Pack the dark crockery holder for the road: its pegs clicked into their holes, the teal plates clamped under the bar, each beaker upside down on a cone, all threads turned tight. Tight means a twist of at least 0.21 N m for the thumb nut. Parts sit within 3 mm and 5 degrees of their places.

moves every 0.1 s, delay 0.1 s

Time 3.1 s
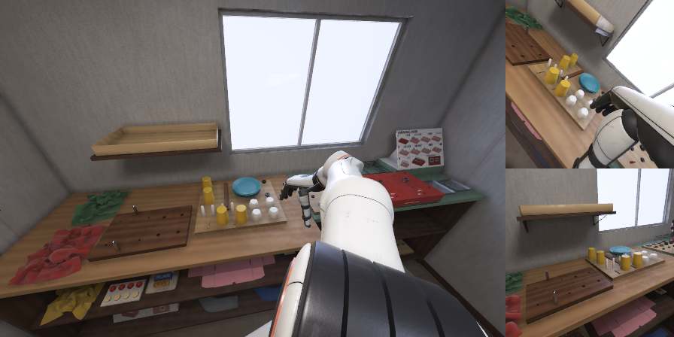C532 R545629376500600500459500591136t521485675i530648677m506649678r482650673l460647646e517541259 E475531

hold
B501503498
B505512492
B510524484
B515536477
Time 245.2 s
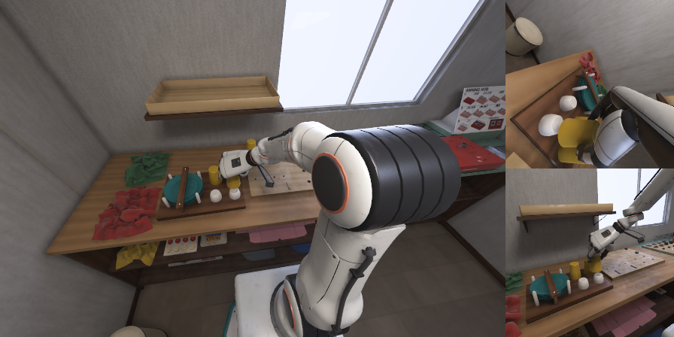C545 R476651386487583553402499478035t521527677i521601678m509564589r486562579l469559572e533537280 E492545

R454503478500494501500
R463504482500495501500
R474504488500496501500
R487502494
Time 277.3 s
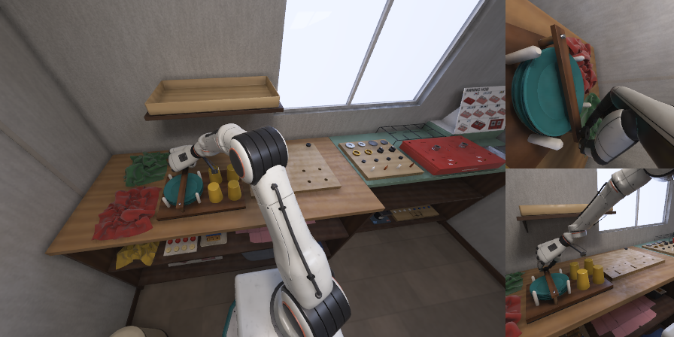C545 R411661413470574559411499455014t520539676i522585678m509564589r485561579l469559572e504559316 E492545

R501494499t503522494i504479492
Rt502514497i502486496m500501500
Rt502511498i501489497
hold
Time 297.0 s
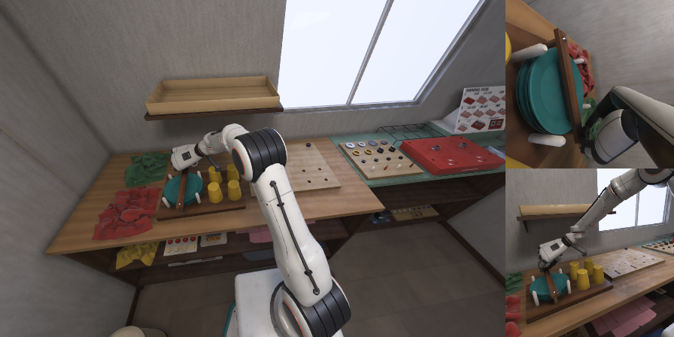C545 R411662413463575554413493451014t520540676i522585678m510565589r486561579l469559572e505562319 E492545

R499500498500514500500
R498499498501514500500
R498499498501514500500
R499499498500513500500
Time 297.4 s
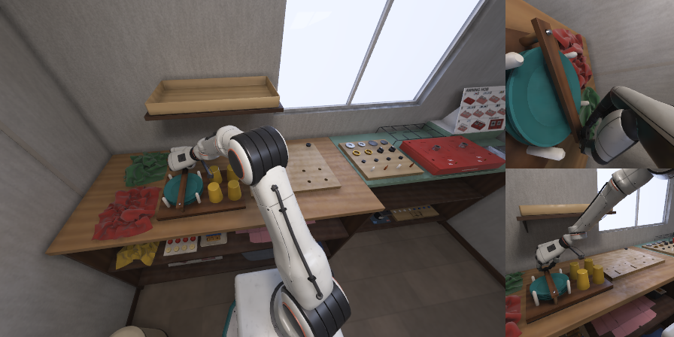C545 R410662414475576561405493470014t520540676i522585678m510565589r486561579l469559572e504558314 E492545

R500500498500508500500
hold
hold
R501497499
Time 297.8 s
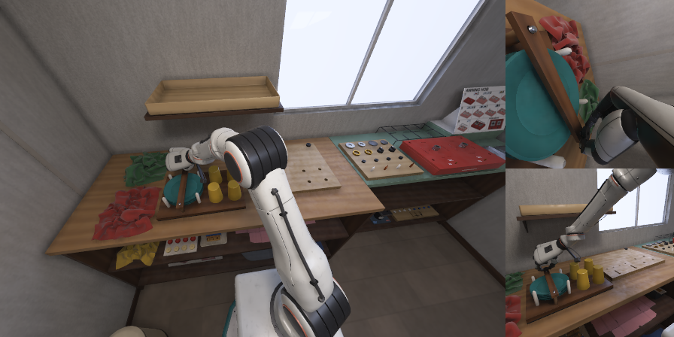C545 R410662413483575563402493482014t520540676i522585678m510565589r486561579l469559572e503556311 E492545

R501496499
R501496499
hold
hold
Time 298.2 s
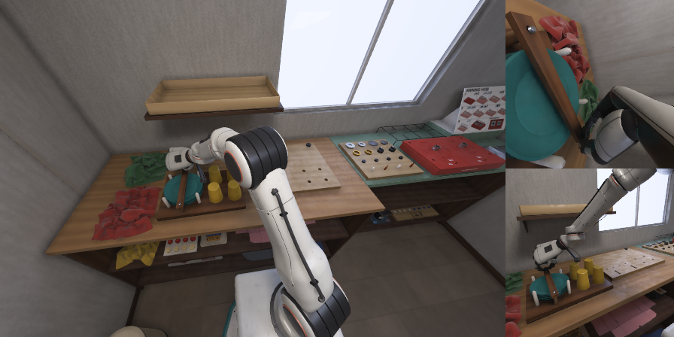C545 R410661413483576563402493482014t520540676i522585678m510565589r486561579l469559572e503556311 E492545

R501495499
hold
R501495499
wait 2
R501494499t502512497i502487496
Rt499500500i500499500
R501493499t500499500i500501500
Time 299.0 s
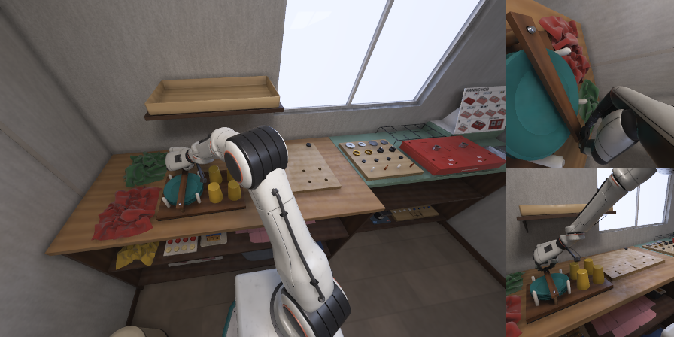C545 R410661413483576563402493482014t521539676i522586678m510565589r486561579l469559572e503556311 E492545

R501492499t500499500i500501500
R503491500t500499500i500502500
R506491501t500498500i499503500
R518490506501501500500t500492500i499512500m500497504r500498505l501498504
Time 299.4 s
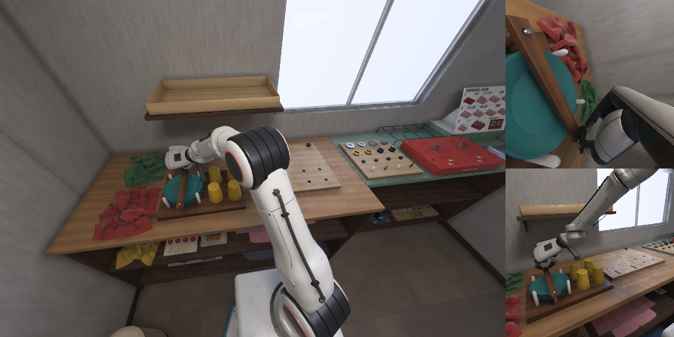C545 R410659414483575563402493482017t521538676i522587679m510565589r486561579l469559572e504555310 E492545

R532491510501503500500t500488500i499515499m500499505l500498504
R543493514501503500500t501492500m499500508r500497510l501497508
R549495517501504499500t501498500m499500509r500499506l500499505
R551496518501504499500m499500509r500500505l501500504
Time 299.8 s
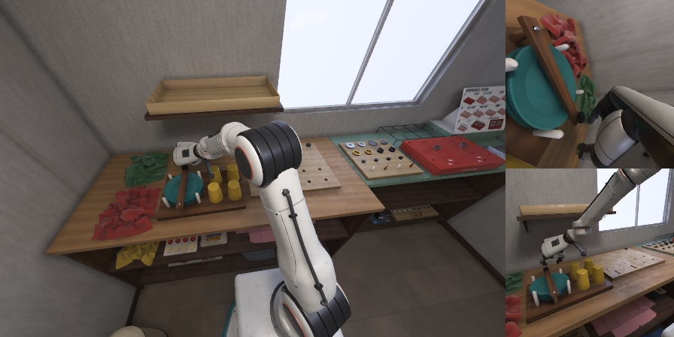C545 R423655418485574565401493485034t521527676i521602678m509563594r486559585l469557577e509552309 E492545

R551497518501504499500t500502500m500501505r500500503l501500502
R550499518501504498500m500500503r500500503l501500502
R550500519501505498500m500500502l500500502
R551500519501505499500r500499502l500500502
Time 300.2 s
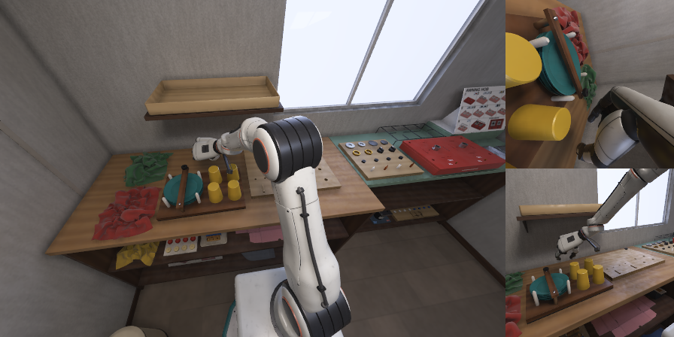C545 R444654426489573567401495490033t521529676i521604678m509563602r486558591l470556582e517550309 E492545

R550501519501504499500m500499502
R551502520501505498500l501499501
R550503520501505499500r500500501l501499501
R550503519501505499500m500500501
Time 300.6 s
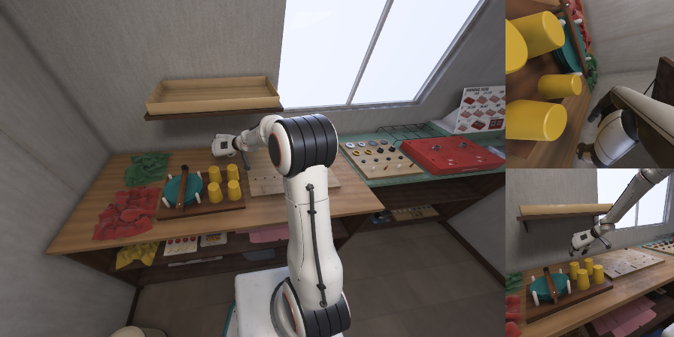C545 R467655434495573569400496497032t521529676i521604678m509562605r486557593l469556584e524550311 E492545

R551503519502505499500
R550504519502505499500
R549505519501505499500
R550505519501505499500
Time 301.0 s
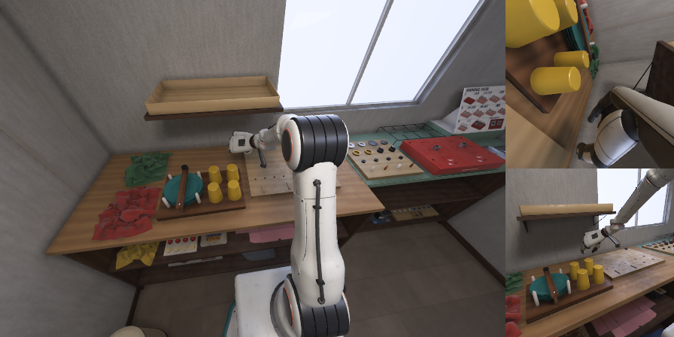C545 R488657443500571570400497503032t521529676i521604678m509561605r486557594l470555584e530551315 E492545

R550504519502505499500
R550505519502505499500
R550505519501505499500
R549506518501505499500
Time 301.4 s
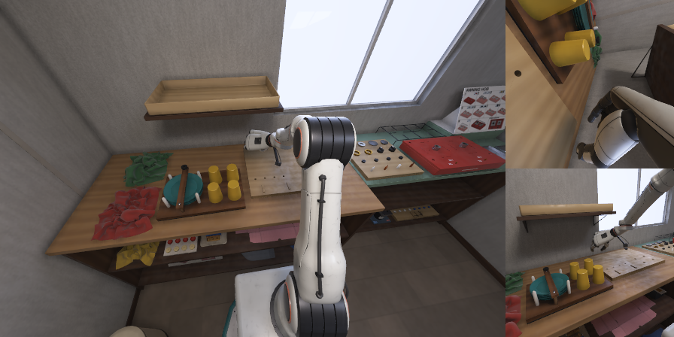C545 R510659451505570571401497510032t521529676i521604678m509561605r486557594l470555584e537555319 E492545

R549506518502505499500
R550505518502505499500
R550505518502505499500
R550506518502506499500
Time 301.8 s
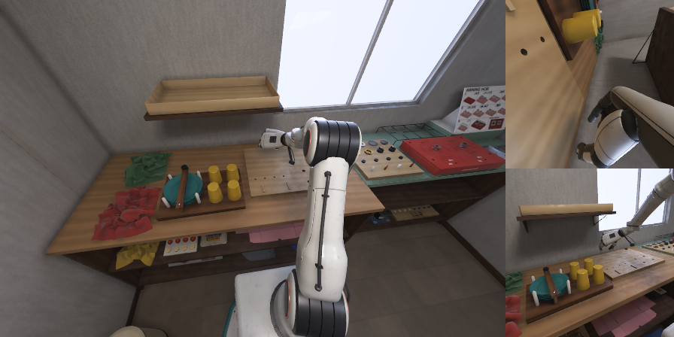C545 R532662459510569572401498516032t521529676i521604678m509561605r486557594l470555584e545560325 E492545

R550506517502506499500
R549505517502505499500
R550505518502505500500
R550506518501505500500
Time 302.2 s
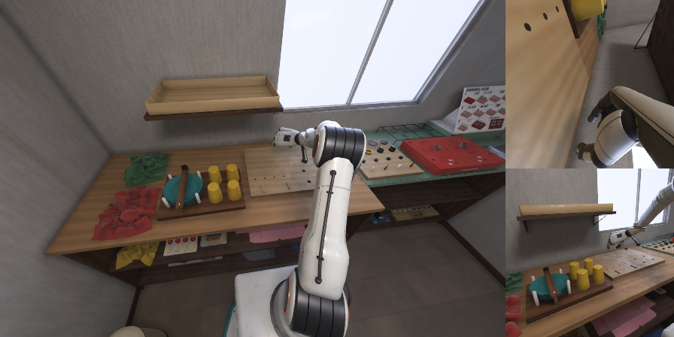C545 R554665467516567572403498524032t521529676i521604678m509561605r486557594l470555584e553567330 E492545

R550505518502505499500
R548505518502505499500
R548505517502504500500
R548505517502504500500
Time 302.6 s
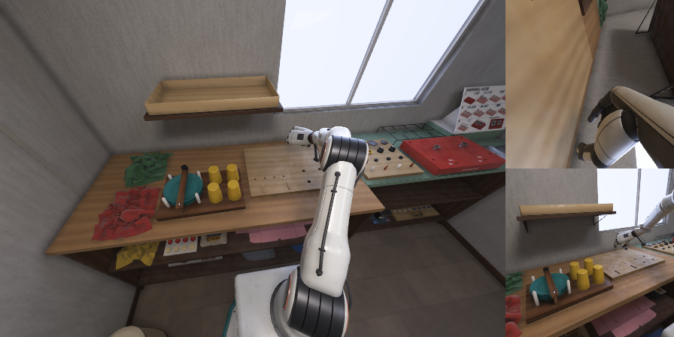C545 R576668475521566572405498530032t521529676i521604678m509561605r486557594l470555584e562578335 E492545

R547505517502504499500
R537506513502504499500
R524505508
R511502504
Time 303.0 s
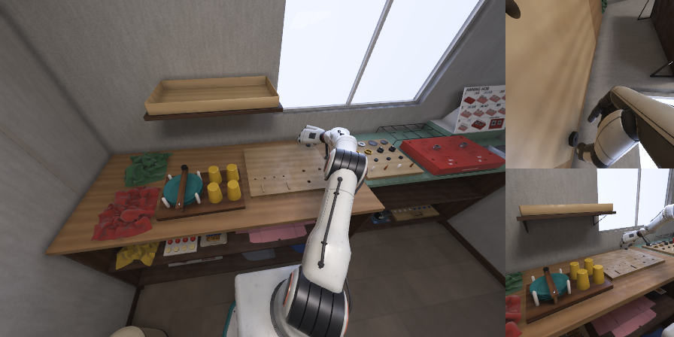C545 R596671482525565571406497535032t521529676i521604678m509561605r486557594l470555584e570593339 E492545

hold
R499498500501501500500
hold
R499499499t500502500i500498500
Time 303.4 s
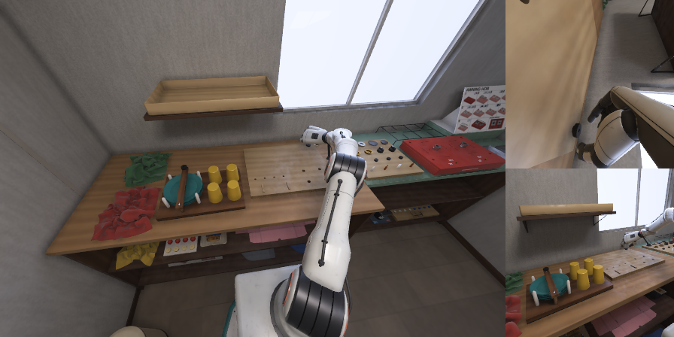C545 R599672483526565572407497536032t521529676i521604678m509561605r486557594l470555584e572596340 E492545

R499504500500501499500t500505500i500496500
R498510501
R498513501t500504500i500496500
R499511500t500503500i500496500
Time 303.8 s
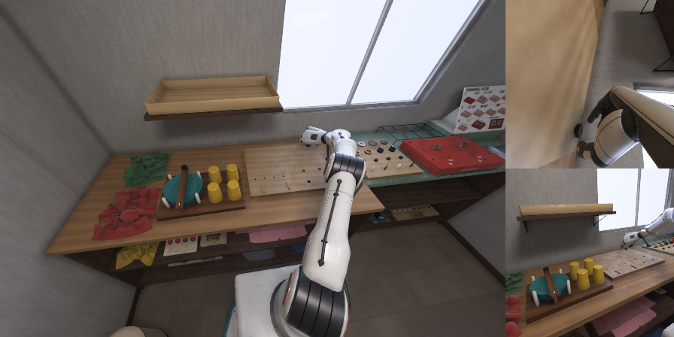C545 R599674483527565571407498537027t521533676i521602678m509561605r486557594l470555584e571597340 E492545

R499506499t500503500i500496500
R499501498501500499500t500503500i500496500
Rt500504500i500496500
R499498499i500496500
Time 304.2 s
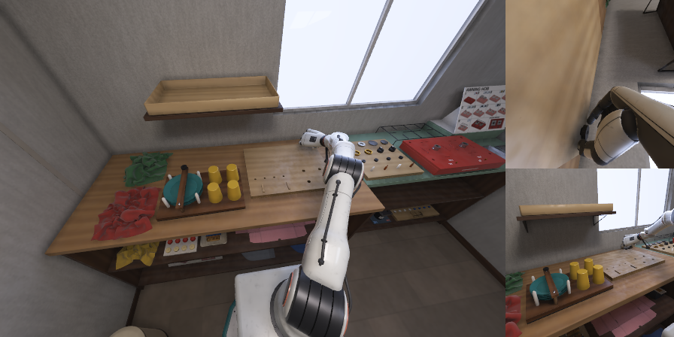C545 R599678484527564572407498537022t522537676i522598678m509561605r486557594l470555584e571598340 E492545

Rt500504500i500496500
Rt500504500i500495500
Rt500504500i500495500
Rt500504500i500495500
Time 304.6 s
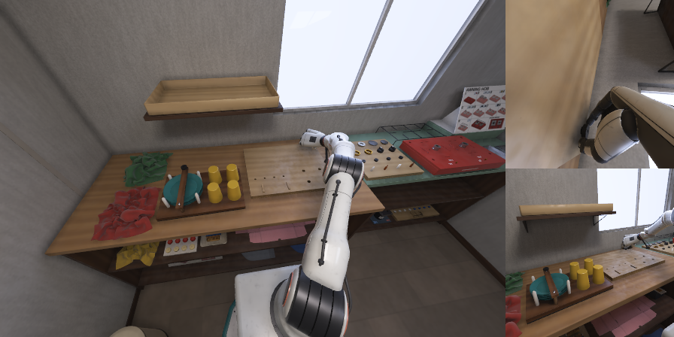C545 R599678484527564572407498537015t522541677i522593678m509561605r486557594l470555584e571598341 E492545

Rt500503499i500496499
Rt501513496i502487496m500500496r500500496l500501497
Rt502521493i503479493m500499495l501500496
Rt502524492i503477492r500500496l501501496
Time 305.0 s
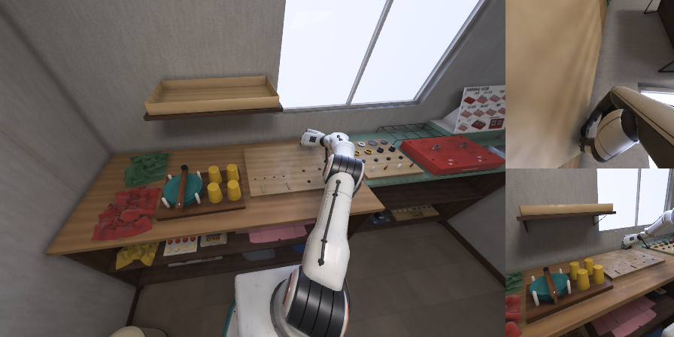C545 R599678484527564572407498537012t522543676i522590678m509562603r486557592l470556583e571598341 E492545

Rt502524493m500500495r500500496l501501496
Rm500500495r500500496
Rr500500496l500501497
R498498499m500500496r499501496l500501497
